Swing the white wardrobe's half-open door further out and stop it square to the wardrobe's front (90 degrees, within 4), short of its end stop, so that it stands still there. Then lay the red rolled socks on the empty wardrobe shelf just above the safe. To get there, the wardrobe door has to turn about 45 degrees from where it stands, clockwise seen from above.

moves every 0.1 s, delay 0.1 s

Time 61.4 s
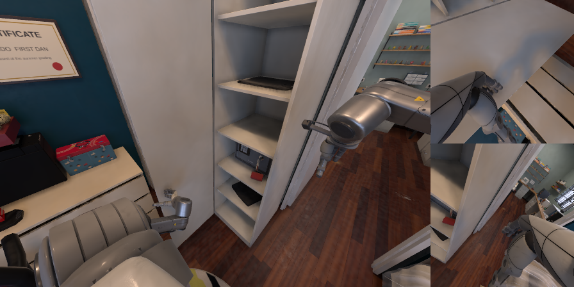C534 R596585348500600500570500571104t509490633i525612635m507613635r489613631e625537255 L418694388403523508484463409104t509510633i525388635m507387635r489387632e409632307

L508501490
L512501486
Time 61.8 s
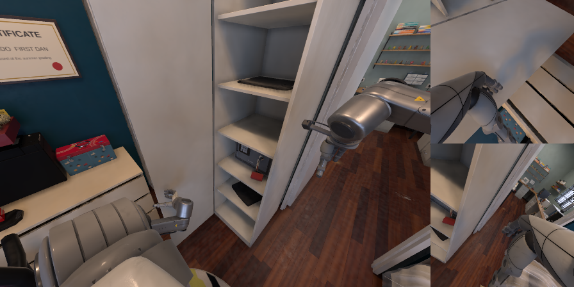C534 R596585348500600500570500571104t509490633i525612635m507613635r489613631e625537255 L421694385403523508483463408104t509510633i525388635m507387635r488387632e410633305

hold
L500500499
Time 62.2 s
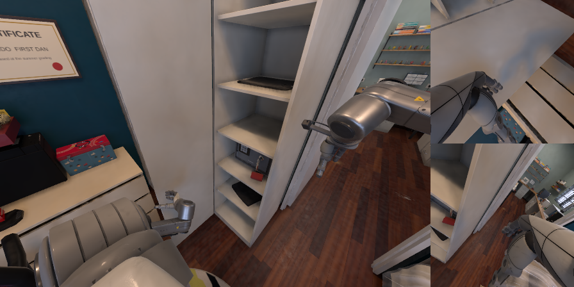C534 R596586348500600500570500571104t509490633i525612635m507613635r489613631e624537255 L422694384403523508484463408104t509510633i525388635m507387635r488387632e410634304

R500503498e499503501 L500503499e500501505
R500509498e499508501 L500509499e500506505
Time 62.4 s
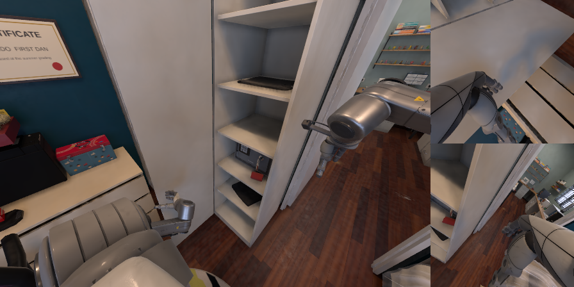C534 R596586348500600500570500571104t509490633i525612635m507613635r489613631e625537255 L422694384403523508484463408104t509510633i525388635m507387635r488387632e410634305

R500515498e499515501 L500515499e500514503
R500521498e499520501 L500520499e501520501
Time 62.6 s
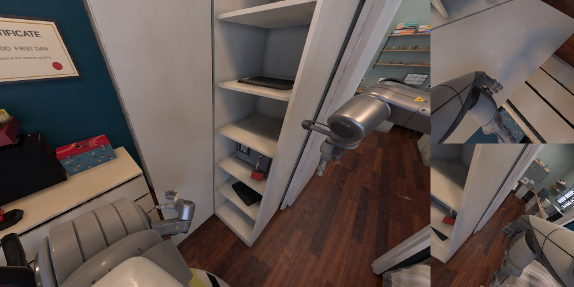C534 R596586348500600500570500571104t509490633i525612635m507613635r489613631e625537256 L422694384403522508484463408104t509510633i525388635m507387635r488387632e410633305

R500525498e499523501 L500525499e502523501
R500528498e499524502 L500528499e503524501
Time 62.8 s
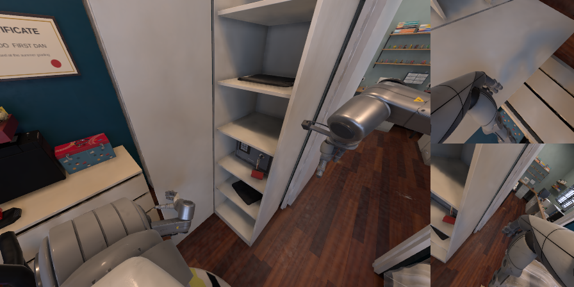C534 R596586348500600500570500571104t509490633i525612635m507613635r489613631e625538255 L422694384403523508484463408104t509510633i525388635m507387635r488387632e410635305

R500526498e499523502 L500526498e502523501
R500522499e499522501 L500522498e501521501
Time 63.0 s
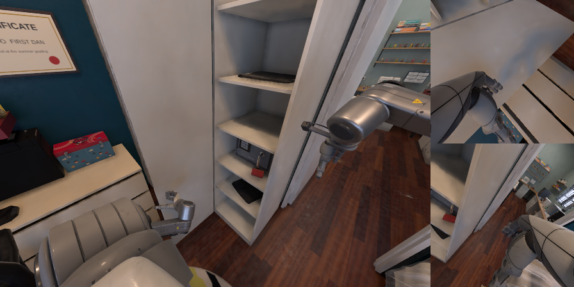C534 R596587348500600500570500571104t509490633i525612635m507613635r489613631e625537255 L422695384403522508484463408104t509510633i525388635m507387635r488387632e411634305

R499519498e499520501 L500519499e500520502
R499520498e499520501 L500520499e500521502
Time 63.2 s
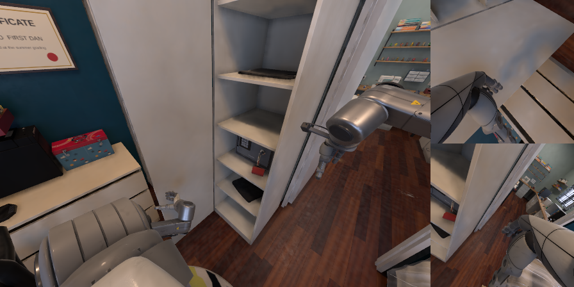C534 R596587348500600500570500571104t509490633i525612635m507613635r489613631e625539255 L422696384403522508484463408104t509510633i525388635m507387635r488387632e411635305

R500522498e499521501 L500521499e500522502
R500523499e499522501 L500522499e500522501
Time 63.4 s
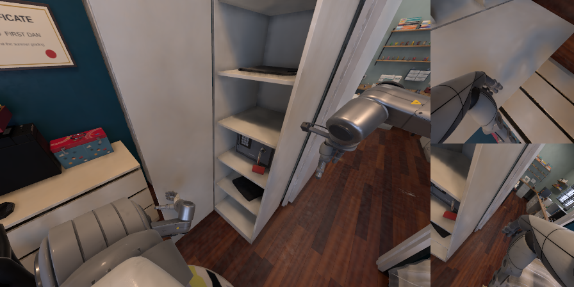C534 R595587348500600500570500571104t509490633i525612635m507613635r489613631e625539256 L422695384403523508484463408104t509510633i525388635m507387635r488387632e411635305

R500523498e499522501 L500522499e501522501
R500522498e499521501 L500522499e501521501
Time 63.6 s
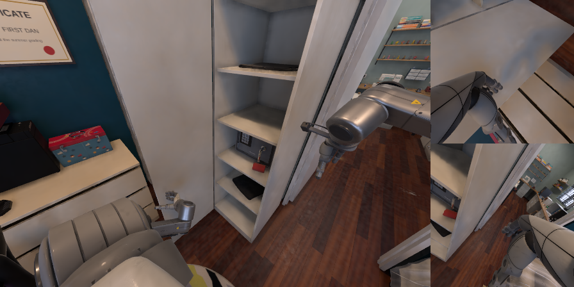C534 R595587348500600500570500571104t509490633i525612635m507613635r489613631e625537256 L422695384403523508484463408104t509510633i525388635m507387635r488387632e411634305

R500521498e499520501 L500521499e501521502
R500521498e499521501 L500522499e500521502
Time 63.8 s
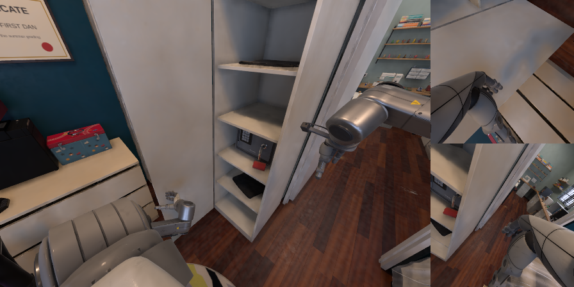C534 R595587348500600500570500571104t509490633i525612635m507613635r489613631e625539256 L422696384403522508484463408104t509510633i525388635m507387635r488387632e411635305

R500521499e499522501 L500522499e500521501
R500522499e499521501 L500521499e500521501
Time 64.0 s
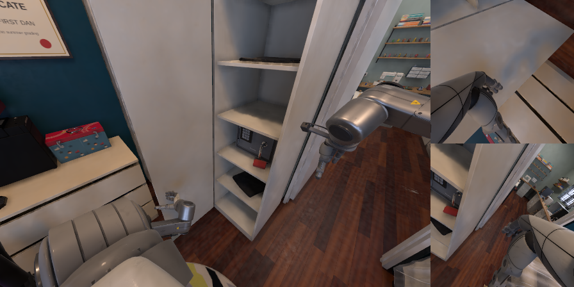C534 R595587348500600500570500571104t509490633i525612635m507613635r489613631e625539256 L422696384403523508484463408104t509510633i525388635m507387635r488387632e411635305

R500521498e499520501 L500520499e500521501
R500519498e499520501 L500519499e499520501
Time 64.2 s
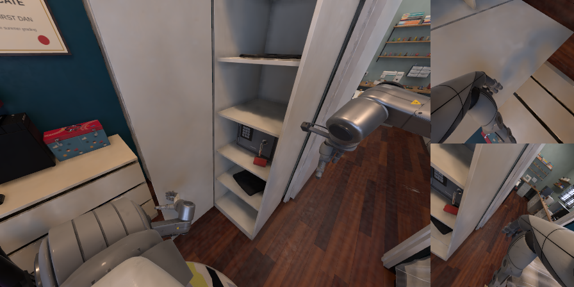C534 R595587348500600500570500571104t509490633i525612635m507613635r489613631e625539256 L422696384403523508484463408104t509510633i525388635m507387635r488387632e411635305

R500515498e499518501 L500515499e498519502
R500510498e498511501 L500509499e498512502
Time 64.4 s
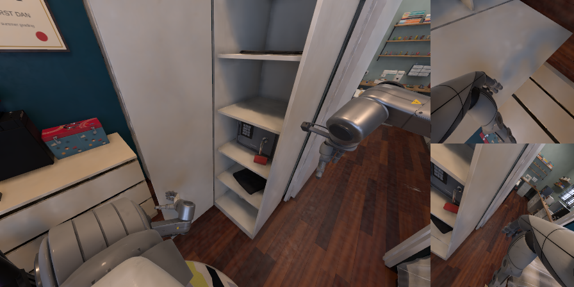C534 R596587348500600500570500571104t509490633i525612635m507613635r489613631e625538256 L423695384403523508484463408104t509510633i525388635m507387635r488387632e410635305

R500504498
hold
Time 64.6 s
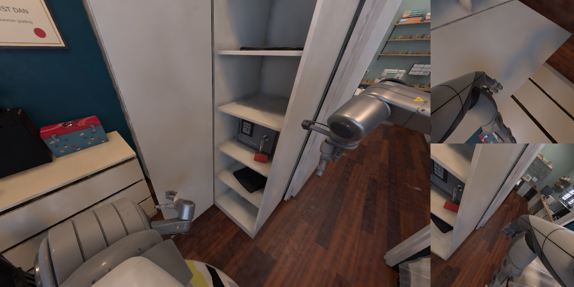C534 R595585348500600500570500571104t509490633i525612635m507613635r489613631e624536255 L422693384403523508484463408104t509510633i525388635m507387635r488387632e410633305

hold
hold
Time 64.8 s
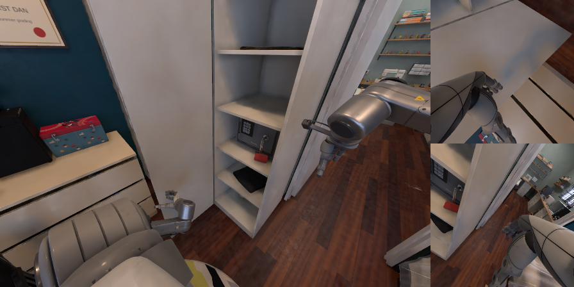C534 R596585348500600500570500571104t509490633i525612635m507613635r489613631e625536255 L422694384403523508484463408104t509510633i525388635m507387635r488387632e410633305

R500501499 L500501499
L504500500500500499500t501495501i500503501m500503500r500502500
L514496503501501497500t501493501i500505501m500505500r500505500
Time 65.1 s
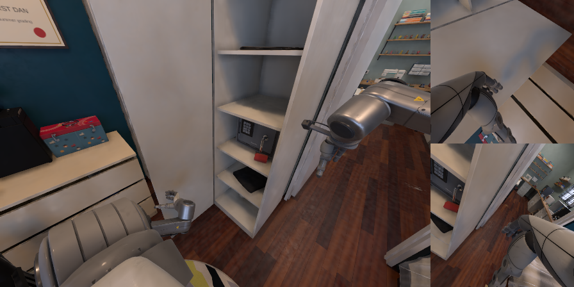C534 R596586348500600500570500571104t509490633i525612635m507613635r489613631e624536256 L423694384403523508484463408104t509510633i525388635m507387635r488387632e410633305

L527491508502502494500m500505500
L539487512503503491500i500503500m500505500r500504500
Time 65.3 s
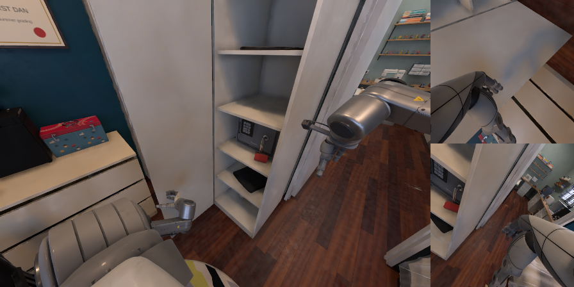C534 R596585348500600500570500571104t509490633i525612635m507613635r489613631e625536256 L426693385404525509482465408097t510504634i525392636m506391635r489391632e412634306

L547484514504503490500t500498500i500499500m500501500r500503500
L551483514504504489500t500491501i500504501m500502500
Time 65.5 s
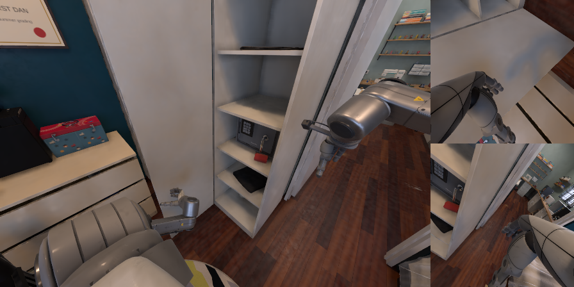C534 R596586348500600500570500571104t509490633i525612635m507613635r489613631e624536256 L435690388406532512477468408093t510503634i525393636m506394635r489393632e415635309

L551483514503504488500t500501500i500501500
L551483514503504488500t500499500e521504516
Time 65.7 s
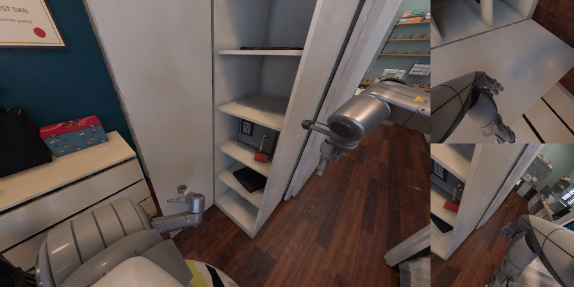C534 R595586348500600500570500571104t509490633i525612635m507613635r489613631e624536256 L446687392409539516472473408088t510499635i525395637m506394635r489394632e419637311

L551483514503504488500t500493500i500502500m500503500e522503517
L551483514502505488500t500502499i500499499m500500501
